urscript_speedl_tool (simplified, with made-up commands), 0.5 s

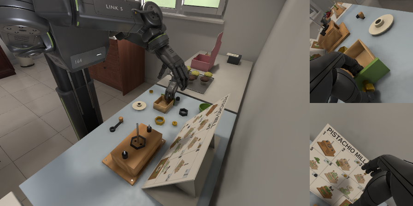R 68 246 441, 0 100 0, 83 0 -56, 81, tips 13 -10 103, 18 89 104, 3 90 105, -11 90 102, -24 88 86. L 112 557 769, 0 100 0, 55 0 83, 29, tips 13 -16 105, 20 -58 106, 5 -58 105, -8 -34 56, -18 -33 50. Base. Camera 591, 2 62 79, 100 -4 0

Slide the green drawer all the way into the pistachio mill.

right: speedl(in_tool([-0.018, -0.008, 0.005, 0.01, 0.00, -0.05]), a=5)
right: rq_move(0)
right: set_thumb([0.000, 0.000, 0.000])
right: set_index([0.000, 0.000, 0.000])
right: set_middle([0.000, 0.000, 0.000])
right: set_ring([0.000, 0.000, 0.000])
right: set_little([0.000, 0.000, 0.000])
left: speedl(in_tool([0.001, 0.000, -0.009, 0.00, 0.00, 0.00]), a=5)
left: rq_move(218)
left: set_thumb([0.004, -0.054, -0.017])
left: set_index([-0.004, 0.025, -0.009])
left: set_middle([-0.002, 0.021, -0.009])
left: set_ring([0.001, 0.001, -0.008])
left: set_little([0.003, 0.000, -0.008])
set_base([0.000, 0.000, 0.000])
